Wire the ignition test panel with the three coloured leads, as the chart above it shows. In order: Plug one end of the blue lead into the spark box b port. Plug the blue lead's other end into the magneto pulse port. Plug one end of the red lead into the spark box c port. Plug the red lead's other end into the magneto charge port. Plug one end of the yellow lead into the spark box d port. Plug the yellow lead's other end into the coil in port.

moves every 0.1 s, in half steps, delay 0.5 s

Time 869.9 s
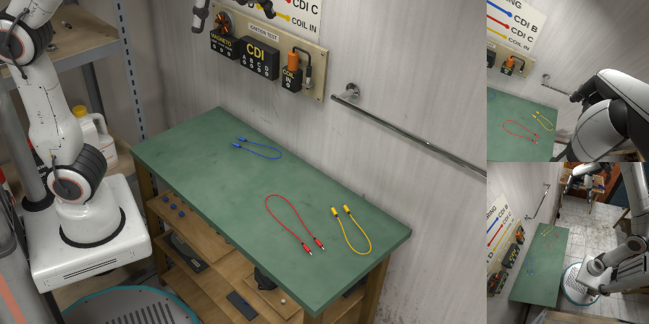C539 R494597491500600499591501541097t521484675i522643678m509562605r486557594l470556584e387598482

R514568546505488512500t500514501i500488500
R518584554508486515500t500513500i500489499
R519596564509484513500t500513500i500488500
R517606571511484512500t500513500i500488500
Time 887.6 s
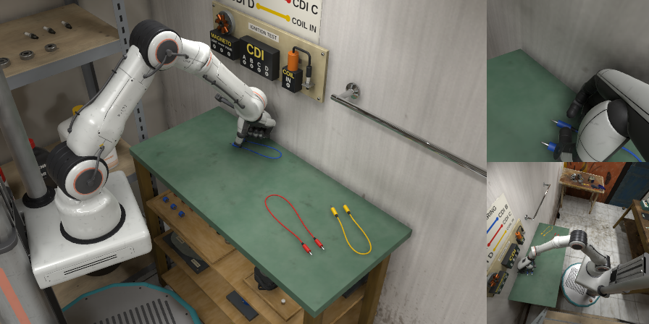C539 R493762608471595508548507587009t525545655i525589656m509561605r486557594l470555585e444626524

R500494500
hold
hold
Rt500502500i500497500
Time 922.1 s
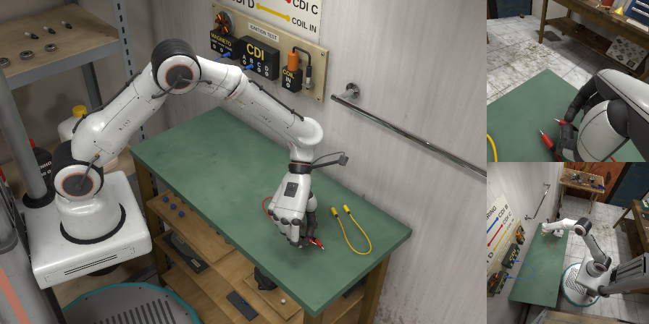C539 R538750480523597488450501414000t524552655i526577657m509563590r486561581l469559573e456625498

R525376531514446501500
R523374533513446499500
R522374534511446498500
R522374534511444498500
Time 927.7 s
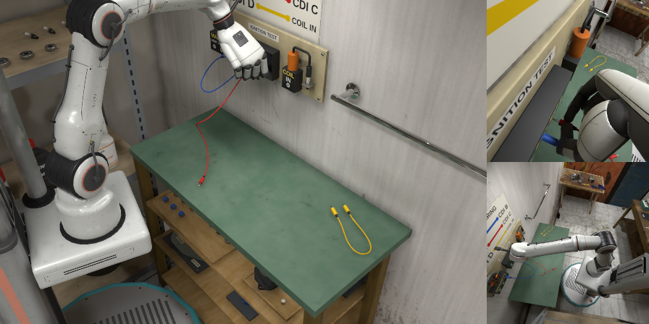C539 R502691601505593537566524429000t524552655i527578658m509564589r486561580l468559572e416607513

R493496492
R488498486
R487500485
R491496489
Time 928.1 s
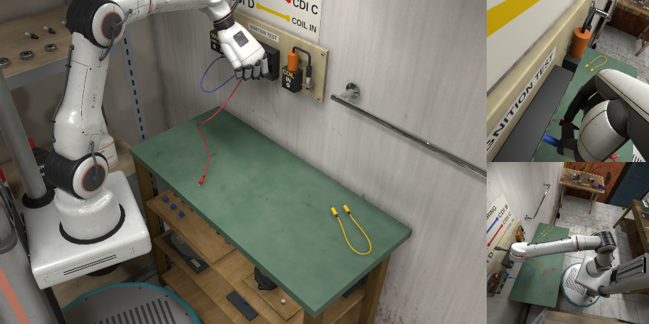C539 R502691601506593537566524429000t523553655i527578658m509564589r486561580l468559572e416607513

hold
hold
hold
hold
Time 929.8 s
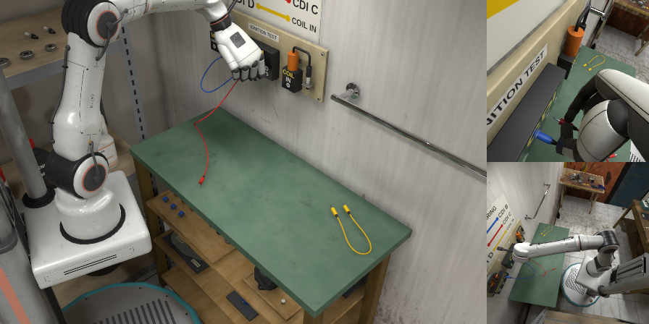C539 R500691599506593537566524429000t525553655i526577658m509564589r486561580l468559572e414605511

R505500503
R507500505
R507498502
R506496500
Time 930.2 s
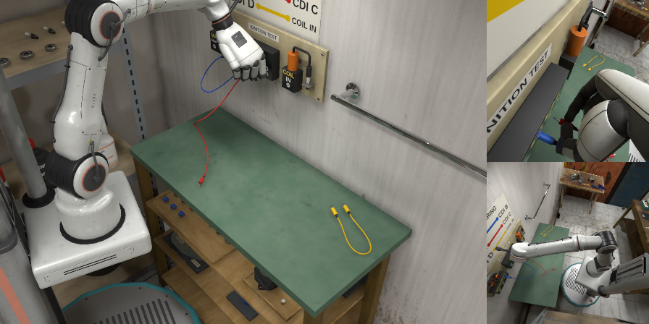C539 R501691600504593535566524429000t525553655i526577658m509564589r486561580l468559572e415606513

hold
R500498497
hold
hold
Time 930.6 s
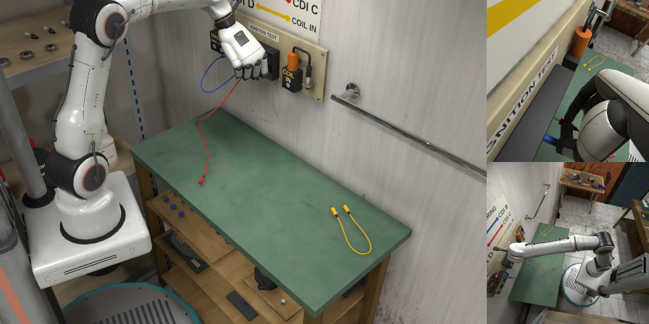C539 R502691601504594535565524428000t525553655i526577657m509564589r486561580l468559572e417608515

R503498500
R507498502
R508498503
R508498503
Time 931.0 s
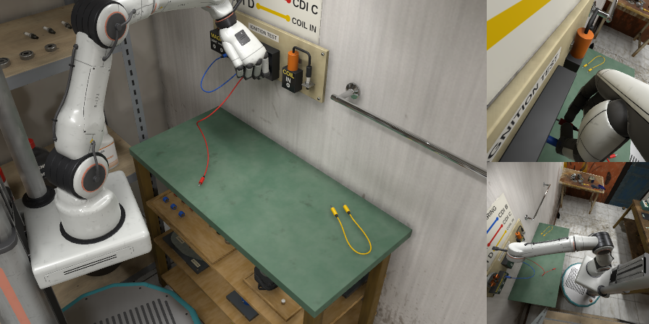C539 R503691601504594535565524428000t525553655i526577657m509564589r486561580l468559572e417608515

R510498505
R511498506
R511498506
R510498505
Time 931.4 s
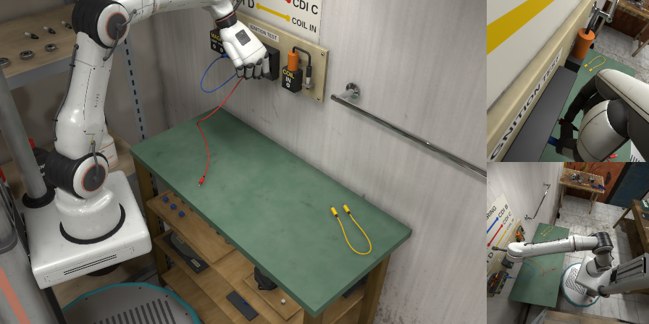C539 R504691602504594535565524428000t525553655i526577657m509564589r486561580l468559572e418608516

R510498505
hold
hold
R503498500t503523487i505478485
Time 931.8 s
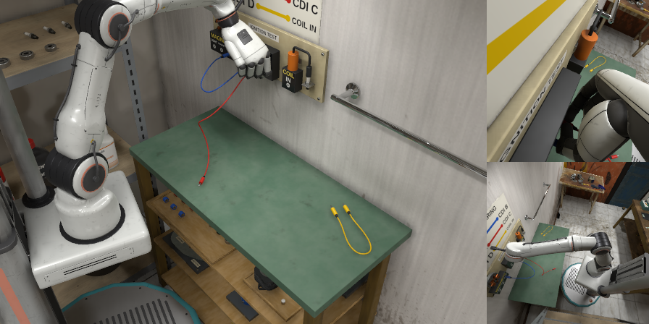C539 R505691603504594535565524428000t525553655i526577657m509564589r486561580l468559572e419609517

R499498496t501510495i502490494
R498498494t500499500i500501500
Rt500499500
Rt500498500i500502500
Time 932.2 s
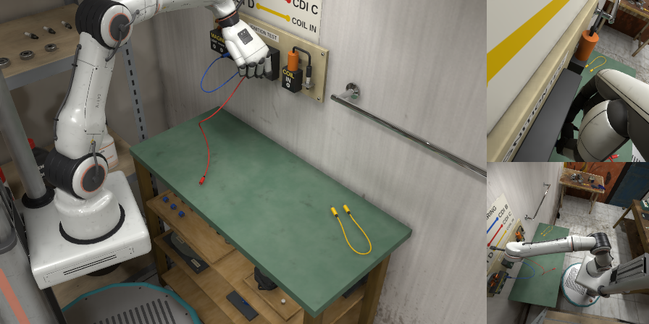C539 R505691603504594535565524428000t524553655i526577657m509564589r486561580l468559572e419609517

Rt500498500i500503500
Rt500495500i499505500m500500501r500500501l500500501
Rt500493500i499507500m500499507r500498506l500499502
Rt500496500m500499508r500498505l501497507
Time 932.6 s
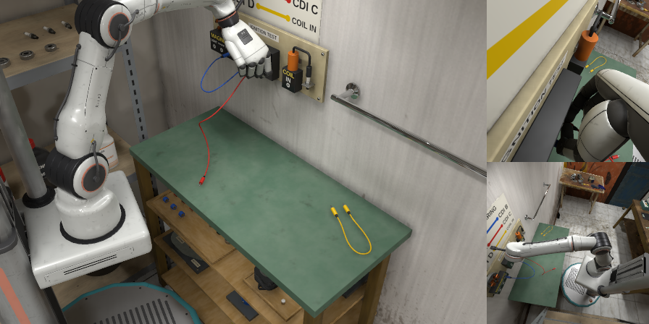C539 R505691603505594535565524428000t524552655i526578657m509564589r486561580l468559572e418609517

Rt500500499m500500508r500498509l501498505
R494486490t500502500i500500499m500502505l501498507
R486468475500502500500m500500503r500499507l501499506
R466458455497508497500m500500503r500500503l501499505
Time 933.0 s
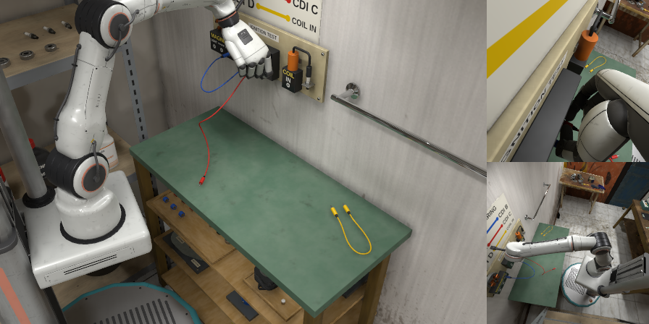C539 R505691603504594535565524428006t524547655i525584657m509564591r486560581l468559573e418609517

R443462441493518492500i500501500r500500503
R418482431489526491500t500498500i500502500m500500503r500499501l501500501
R399504424486530491500r500499501
R389522422486532491500m500499502l500500501
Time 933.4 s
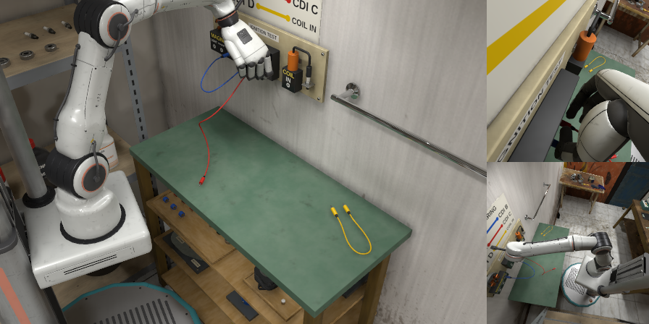C539 R504689601504594535565524427007t524547655i525586657m509564599r486558591l469556581e417608514

R386530422485532489500m500499502
R397530431485530492500
R410528440486526493500m500499502
R427526450488520495500
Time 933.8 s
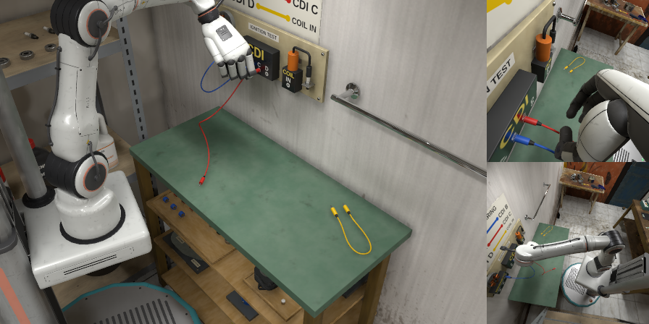C539 R488684586516595528553515417009t524546655i525588657m509564603r486557593l470555584e407602504

R446520462492514497500
R470510478494508500500
R488504489
R499500496498502501500
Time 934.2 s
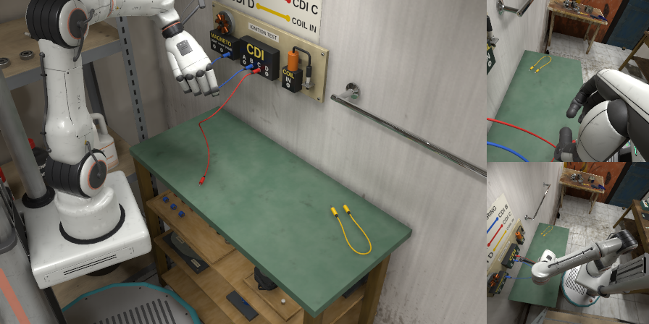C539 R467690571529595515535504406009t524545655i525588657m509562605r486557594l469555585e400600497

hold
hold
R492490507508500503500
R482476519519500507500
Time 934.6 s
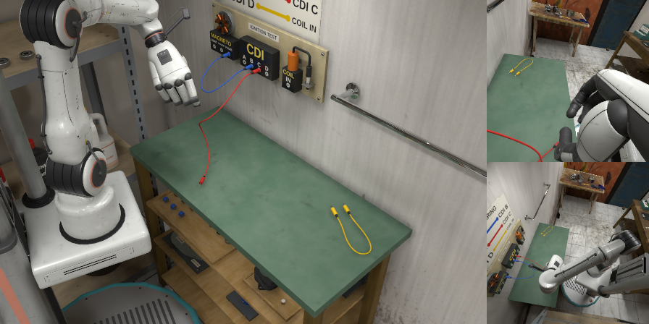C539 R459693566532594509529500404009t524545655i525588657m509562606r486557594l469555585e398599496

R470460529529500509500
R462452536537500512500
R464454532535500512500
R471464525526500509500
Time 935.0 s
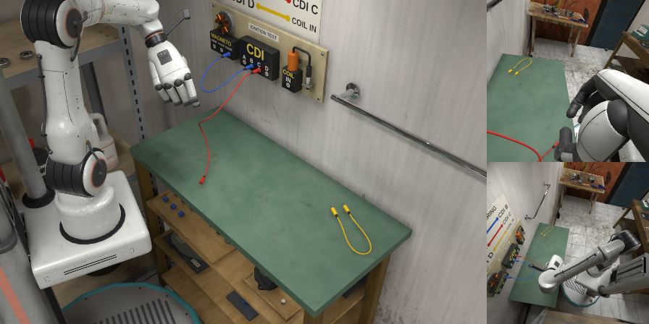C539 R459693567531594511528502404009t524545655i525588657m509562606r486557594l469555585e398599496

R483478517518498505500
hold
hold
hold
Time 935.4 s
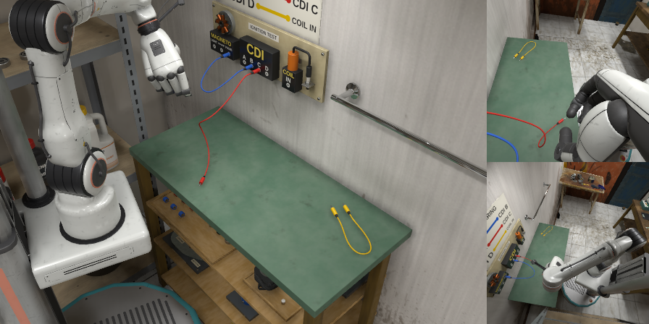C539 R450682576524591535526529408009t524545655i525588657m509562606r486557594l469555585e395598486

hold
hold
hold
R502500499
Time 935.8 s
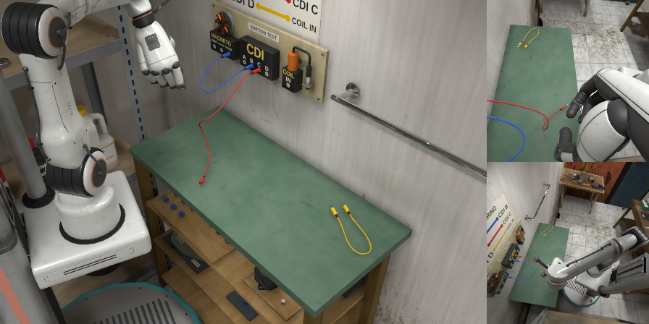C539 R449681578522589540526534410009t524545655i525588657m509562606r486557594l469555585e395598483

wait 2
R500500497500498500500
R505504496498488504500t500499500i499501500
R509508495497476505500
R512514492497462508500i500501500
R512518492496452511500
R515520492495444512500
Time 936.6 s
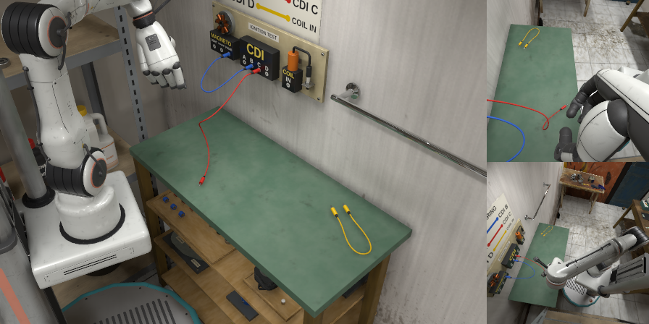C539 R449681578522589540526534410009t524545655i525588657m509562606r486557594l469555585e395598483

R515524492494440511500
R515526492495440510500
R515526492498438510500
R513524491499438508500
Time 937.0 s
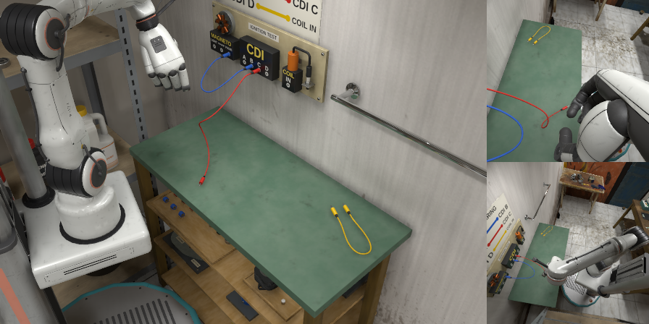C539 R450684577508591541544534417010t524544655i525589657m509562606r486557594l469555585e394598479

R512524492498440507500
R511526491500438506500
R509528492500438506500
R508528491501440504500
